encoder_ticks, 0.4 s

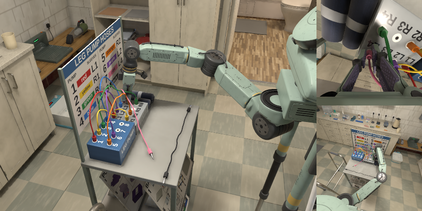R joints 52 104 -85 68 101 -89 -3, 857 -168 90, 17 5 -98, -34 94 -1, 14. Torso joints 598. Camera 479 859 858, 17 -78 -60, -98 -20 -1
2639,3228,1078,2819,3198,1033,2015,14,598

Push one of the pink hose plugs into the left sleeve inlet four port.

2632,3229,1077,2808,3198,1020,2012,29,598
